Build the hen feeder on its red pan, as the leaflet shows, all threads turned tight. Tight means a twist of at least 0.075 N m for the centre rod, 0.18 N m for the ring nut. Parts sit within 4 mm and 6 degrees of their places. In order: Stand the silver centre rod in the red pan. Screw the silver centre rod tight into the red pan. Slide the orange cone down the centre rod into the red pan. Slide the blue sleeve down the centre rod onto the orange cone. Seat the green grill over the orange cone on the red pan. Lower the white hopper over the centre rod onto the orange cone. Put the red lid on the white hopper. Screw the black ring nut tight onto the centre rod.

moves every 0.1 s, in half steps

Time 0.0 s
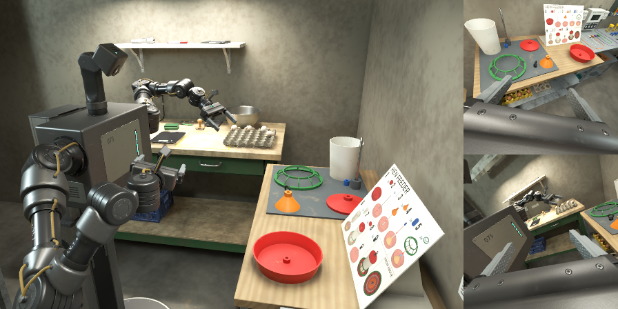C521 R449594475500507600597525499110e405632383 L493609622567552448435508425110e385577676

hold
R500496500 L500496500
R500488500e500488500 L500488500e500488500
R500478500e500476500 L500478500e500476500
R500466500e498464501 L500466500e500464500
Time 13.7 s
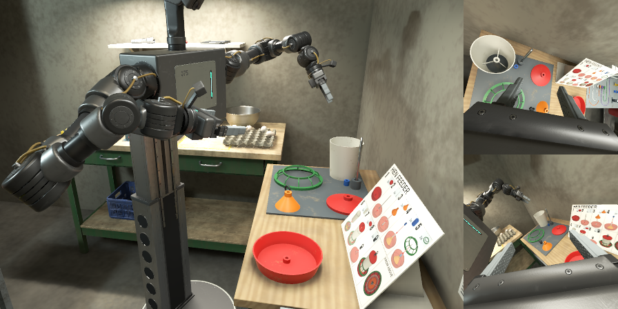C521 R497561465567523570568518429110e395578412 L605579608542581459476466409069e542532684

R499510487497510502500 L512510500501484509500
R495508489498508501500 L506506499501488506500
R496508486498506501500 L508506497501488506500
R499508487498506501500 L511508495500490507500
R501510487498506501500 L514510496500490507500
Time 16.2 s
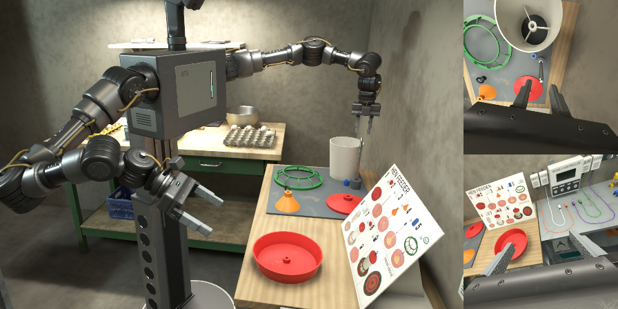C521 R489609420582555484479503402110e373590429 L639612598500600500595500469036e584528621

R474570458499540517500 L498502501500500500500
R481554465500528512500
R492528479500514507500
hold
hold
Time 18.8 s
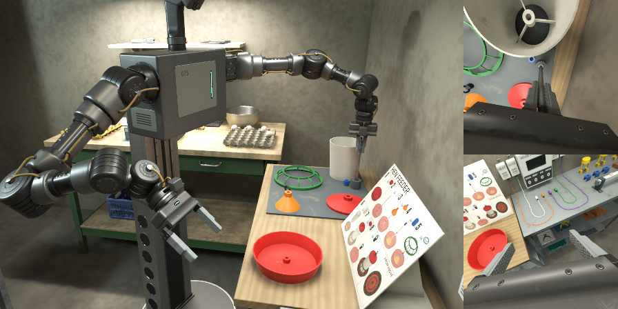C521 R485620413572562468459500409110e374595432 L639634598500600500595500469011e586540619

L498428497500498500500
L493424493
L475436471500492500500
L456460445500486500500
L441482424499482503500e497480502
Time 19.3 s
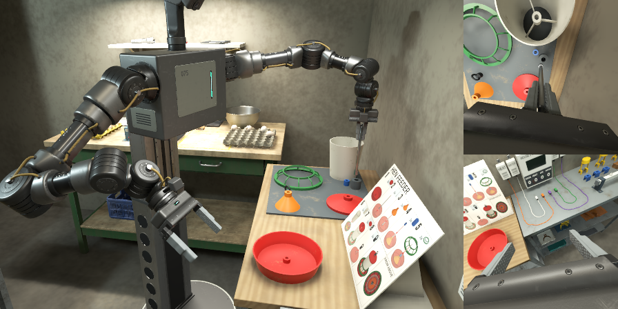C521 R485620413572562468459500409110e374595432 L635617592501600500597499474011e584531622

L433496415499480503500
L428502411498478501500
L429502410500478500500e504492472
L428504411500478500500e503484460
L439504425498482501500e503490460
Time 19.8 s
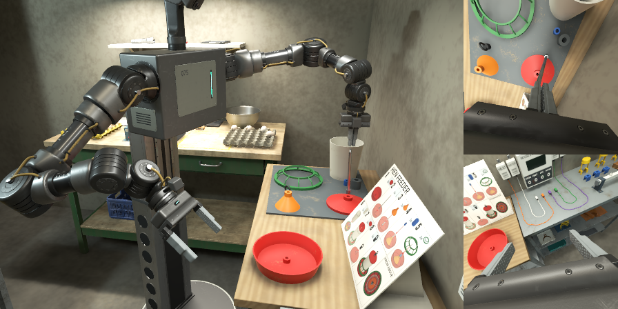C521 R485620413572562468459500409110e374595432 L618617569501600500600499493003e585528617

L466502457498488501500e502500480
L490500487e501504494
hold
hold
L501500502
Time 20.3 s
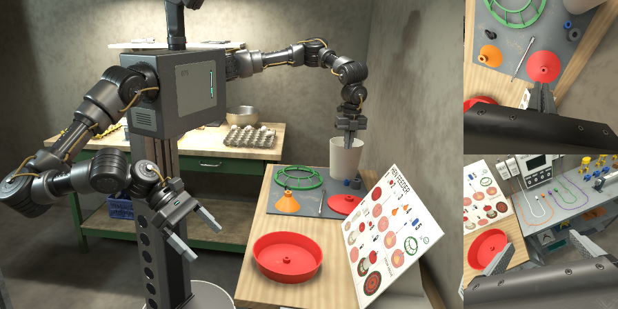C521 R485620413572562468459500409110e374595432 L614617564500600499600500498003e585528615

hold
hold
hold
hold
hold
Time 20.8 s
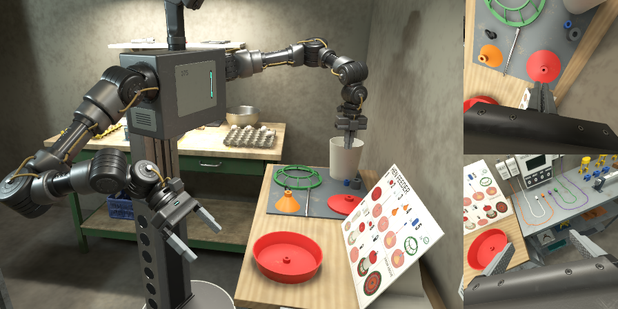C521 R485620413572562468459500409110e374595432 L613617564500600499600500498003e585528615

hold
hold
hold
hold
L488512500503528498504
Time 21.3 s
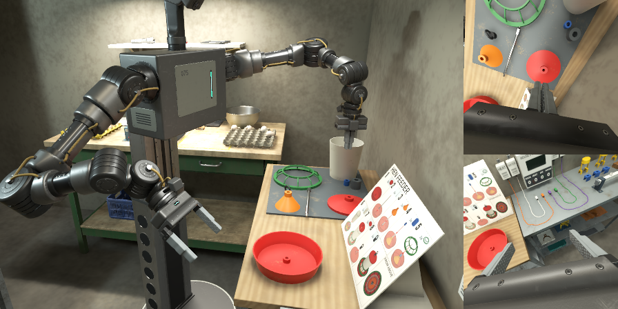C521 R485620413572562468459500409110e374595432 L613617564500600499600500498003e585528615

L479522501508556497506
L471532499511578498500
L467536497513590499505
L464538499515596502500e502498468
L464536499515596505504e501500464
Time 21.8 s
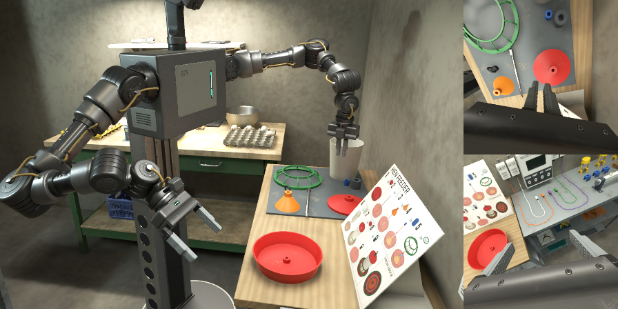C521 R485620413572562468459500409110e374595432 L606625564504600508577502437012e586529609

L464538499516596507500e501500460
L464538499517594508503
L464538499518596510500
L466538498517596513503
L465538501519596516500e500524462
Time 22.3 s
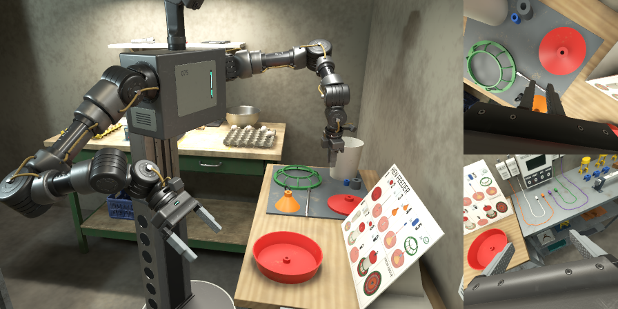C521 R485620413572562468459500409110e374595432 L597635563507598519502519402022e586530598

L465536501519594516504e499528461
L464536499520594521500e495522451
L464536499521592522503e494518449
L464536499520592525500e493534455
L464538499521592527503e494534457
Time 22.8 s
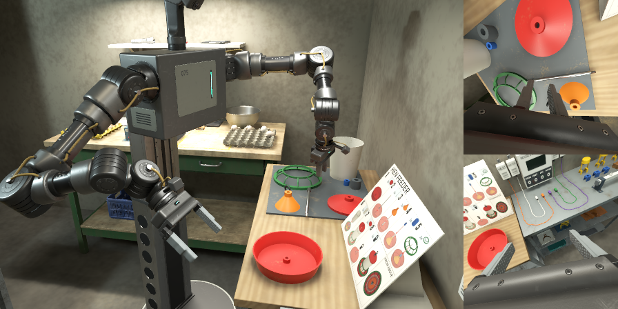C521 R485620413572562468459500409110e374595432 L588644563509595530427526437029e585537587

L466538498522592528500
L466538498522590531504
L465540501521588534500
L466544502520584532500e486544462
L478552507515558524500e489554479
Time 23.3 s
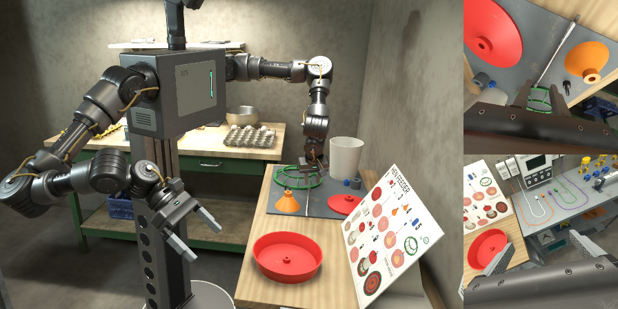C521 R485620413572562468459500409110e374595432 L579655563511591540401505514036e582546574

L493554511506526510500
L500538512502508503500
L501516506
hold
hold
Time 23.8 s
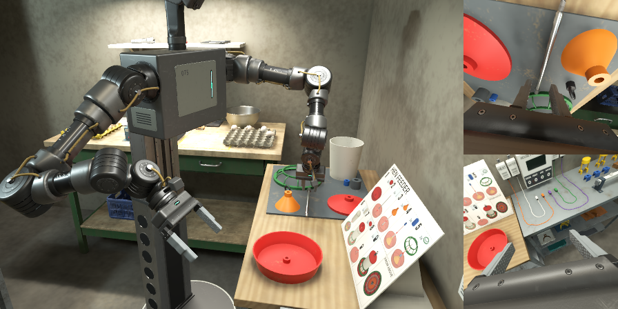C521 R485620413572562468459500409110e374595432 L579662564511590541403500526036e581553573

hold
hold
L501528506500498500500
L503554512500498500494e496554512
L502566515e493568516
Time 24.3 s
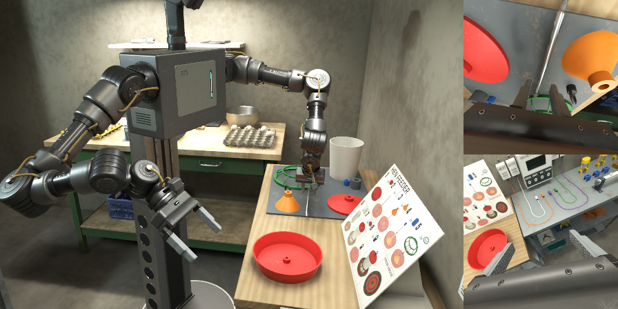C521 R485620413572562468459500409110e374595432 L579668565510590542403500525036e580558573

L503558512499500498491e493560519
L501540509
L499518503500500500480
L500506500500500500500
hold
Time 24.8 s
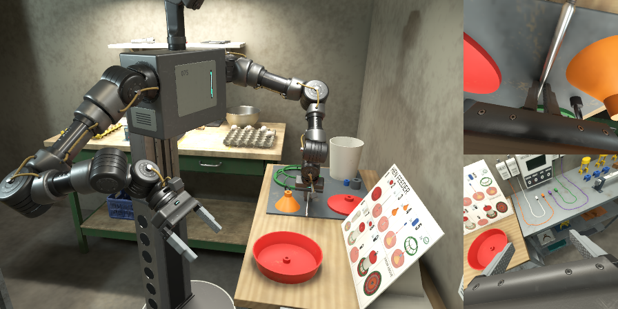C521 R485620413572562468459500409110e374595432 L579676567511590542403500525011e579567575

hold
L500496500
L500472500
L500442500
L500422500
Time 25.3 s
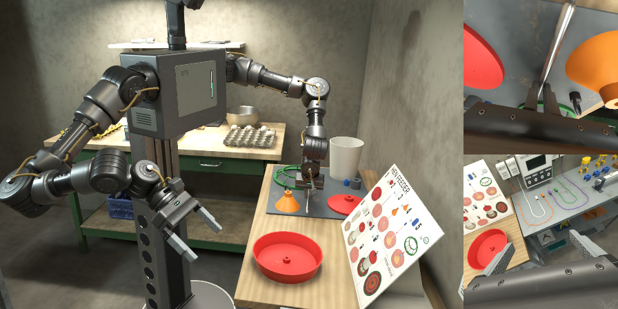C521 R485620413572562468459500409110e374595432 L579671567511590541403500525011e580563577

L498416501
L499416498500498500500
L499420491496496498500e509428504
L498432463483490485500e504428491
L494450433469482472500e499446484
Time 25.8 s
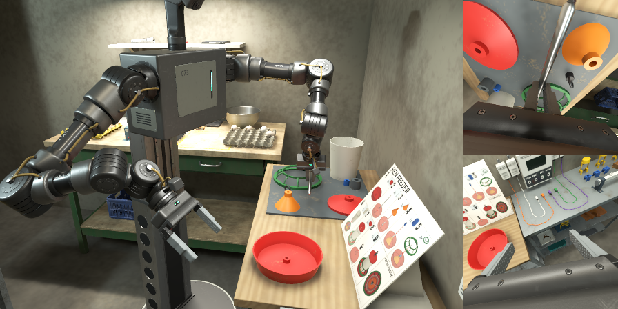C521 R485620413572562468459500409110e374595432 L579651564514592537402506521011e583545579

L489470410456474464500
L489482399446472463500
L486486395441472466500
L484486395437474471500
L478486401435476475500
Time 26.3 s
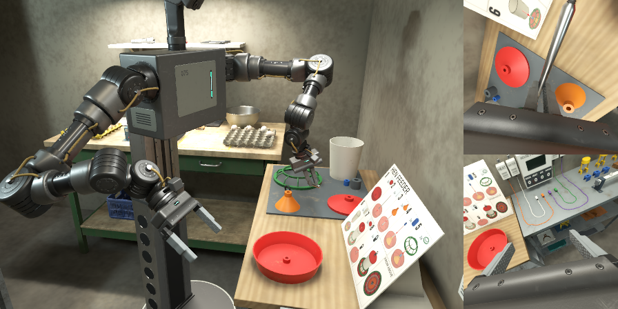C521 R485620413572562468459500409110e374595432 L576645539538593500408538488011e582543574

L472484406433480480500
L464482412434484485500
L457482420432486489500e488540472
L450482427432490493500e488550481
L446482432432496497500e489538490
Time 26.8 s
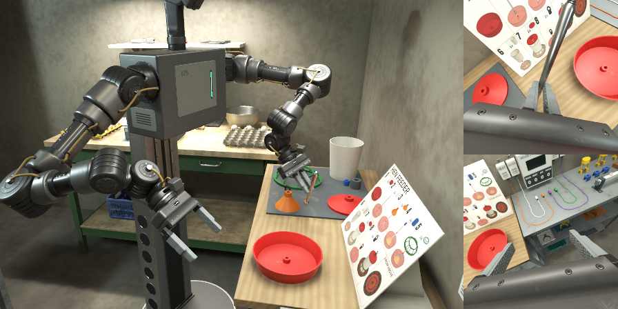C521 R485620413572562468459500409110e374595432 L567640517552574457417531453011e579552568

L447484441443498500500e481488451
L456486452456500501500e448438391
L464484454463502502500e419438362
L460486443466504502500e419484385
L451488418467504504500
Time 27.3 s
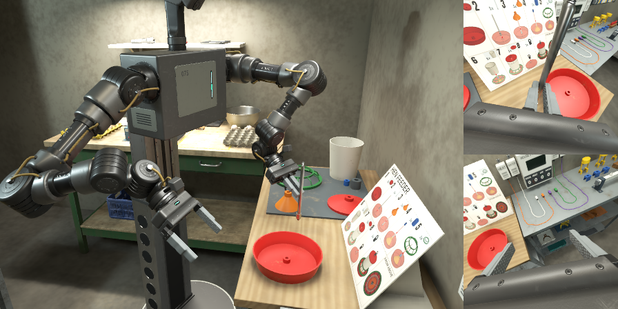C521 R485620413572562468459500409110e374595432 L556637503551551430417509445011e565546544

L449492402474500504500
L454496397485500502500
L460502398494500501500
L458514399498500501500
L464532416e454526465
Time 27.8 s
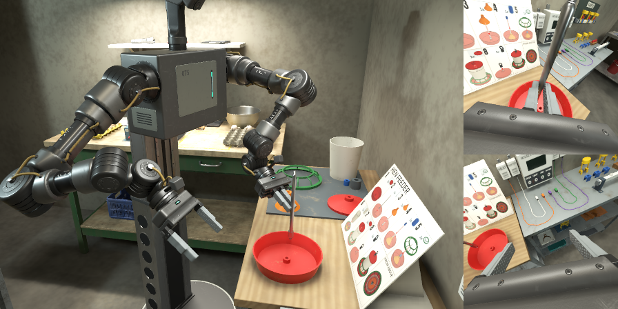C521 R485620413572562467459500409110e374595432 L545637477550542424417500445011e554552533

L481550455e466530479
L497554488500500500500e478528488
L504532502
L503510505
hold
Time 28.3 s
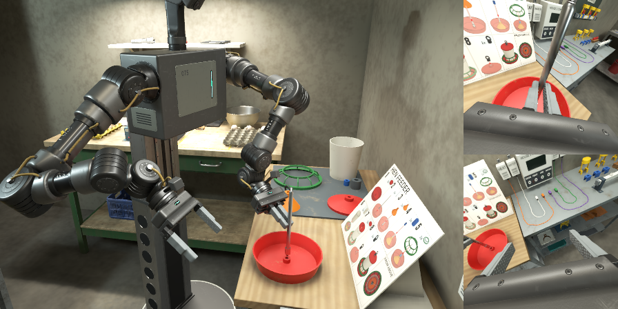C521 R485620413572562468459500409110e374595432 L543646471550542425417500444011e549557530

hold
hold
Le515506512
Le526512524
Le533516531
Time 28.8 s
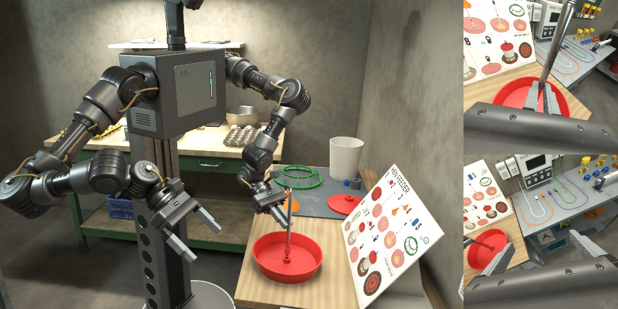C521 R485620413572562468459500409110e374595432 L542646471551542425417500444011e551559532

Le527516528
L498500501e523518526
Le519518523
Le517520523
Le513522520
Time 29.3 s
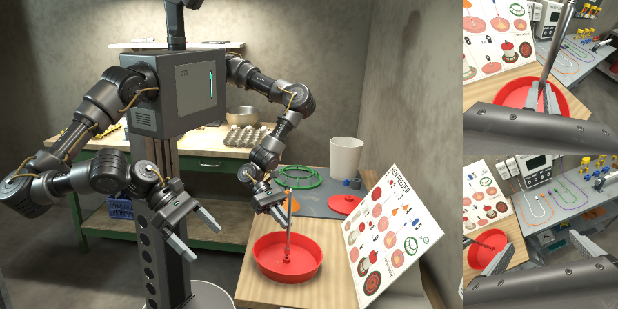C521 R485620413572562468459500409110e374595432 L542646471551543425417500444011e558564540

Le511526521
Le509530522
Le508534524
Le506538525
Le503542527
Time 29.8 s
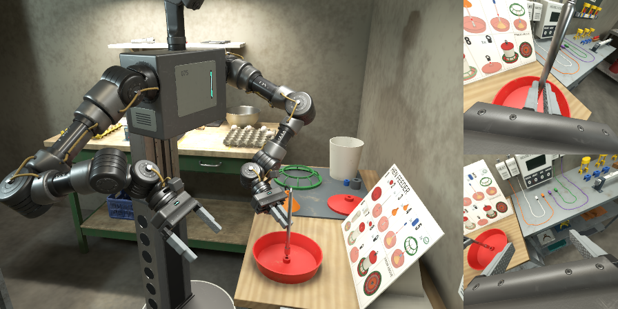C521 R485620413572562468459500409110e374595432 L542646471550543425417500444011e561573547

Le500548531
Le498552534
Le496558538
Le493562542
Le486570546
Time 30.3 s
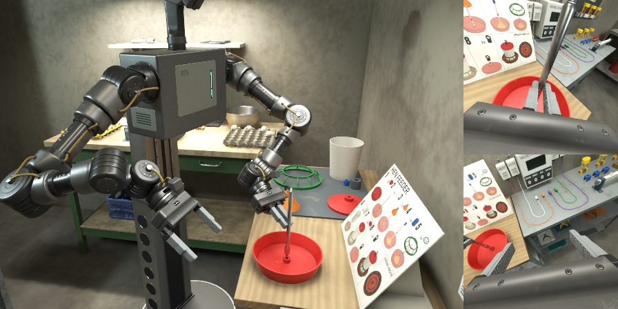C521 R485620413572562468459500409110e374595432 L542646471550543425417500444011e560588557

Le480572550
Le473574555
Le467576556
L501504502e468560543
L499508503e479534523
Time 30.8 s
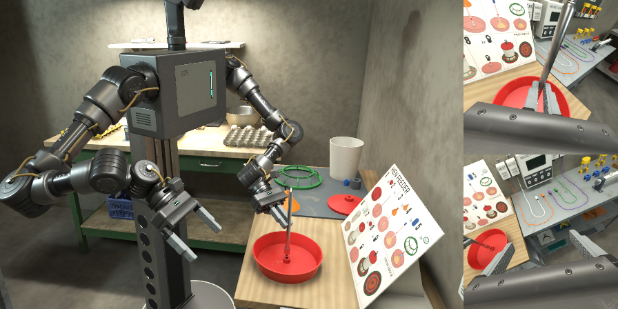C521 R485620413572562468459500409110e374595432 L542646471550543425417500444011e553605569

L498510501499500498500e488514507
L497512499
L497512499
L498510501
L500508500500514500500
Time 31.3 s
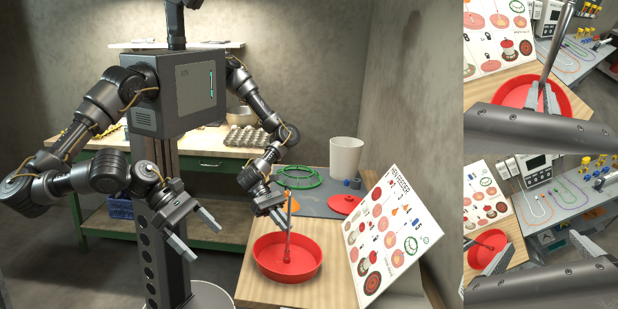C521 R485620413572562468459500409110e374595432 L542649471551542425417500444011e551608570

L502504499500542500500
L503504501500560500500
L504504502502564499500
L502504503503560501500
L499504503503554501500
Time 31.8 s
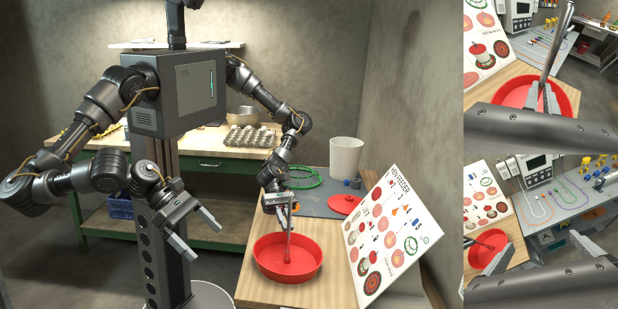C521 R485620413572562468459500409110e374595432 L542649471514541410401500485011e566597583

L498504504503546501500
L499504503502538499500
L500504504502526499500
L502504503502514499500
hold
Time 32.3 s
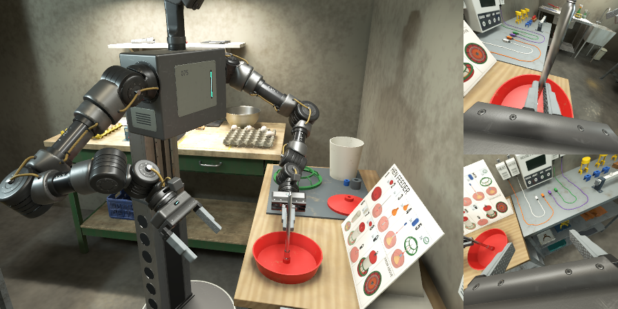C521 R485620413572562468459500409110e374595432 L542649471487541410401500514011e572589584

hold
hold
L501504502502500499519
hold
hold
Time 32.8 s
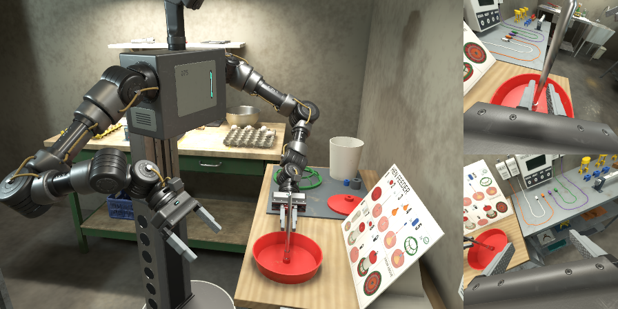C521 R485620413572562468459500409110e374595432 L542650471487542410401500515030e572589584

hold
L500496504
L504478521
L507458541502498503500
L507442550511486517500
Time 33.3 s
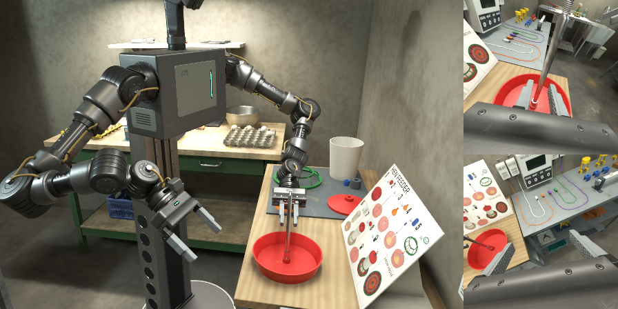C521 R485620413572562468459500409110e374595432 L542647474487542410401500514030e574586588

L504436547519474535500
L497442533528458556500
L492450517535444570500
L491460508535440570500e503490486
L494460506532438567500e494506480
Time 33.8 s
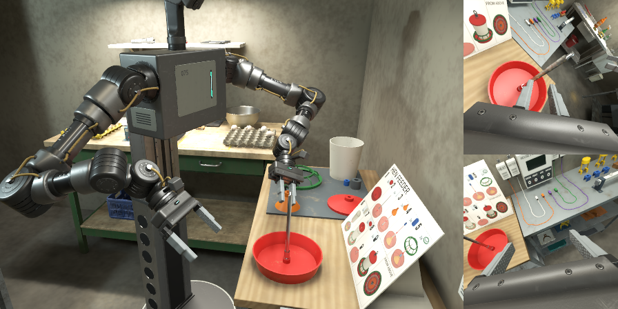C521 R485620413572562468459500409110e374595432 L542632483496558419415455473030e579577592

L495464508529436565500
L495464508526434561500
L494466506527432559500
L494470501528430556500
L493472497527426554500
